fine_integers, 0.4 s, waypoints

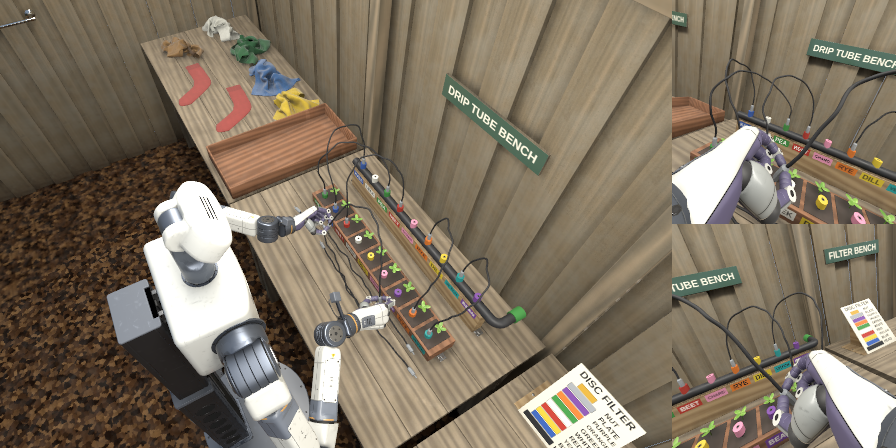R 492 -107 1018, 64 56 -53, 75 -62 24, 1, tips 17 35 105, 18 57 108, 7 45 62, -10 43 56, -22 42 51. L 486 201 1020, 65 -55 -53, -73 -64 -24, 1, tips 18 -35 106, 19 -57 108, 7 -45 62, -10 -43 56, -22 -42 50. Base. Camera 83 -585 2204, 28 53 -80, 88 -48 -1
49164,-10718,101833,-22514,-12511,-13993,58,1745,3538,10545,1841,5700,10791,668,4490,6249,-991,4276,5599,-2170,4150,5083,48611,20130,102031,22744,-12207,14086,121,1814,-3478,10558,1854,-5689,10771,652,-4510,6220,-975,-4267,5594,-2214,-4225,5023,0,0,0

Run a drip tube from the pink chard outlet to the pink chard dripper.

49159,-10702,101829,-22516,-12519,-13988,0,1882,4786,9890,2146,4409,9991,670,4498,6251,-1030,4233,5596,-2109,4075,5106,48604,20158,102008,22745,-12218,14084,28,1866,-4618,9922,2053,-4561,10053,654,-4443,6219,-995,-4197,5586,-2154,-4152,5038,0,-18,1
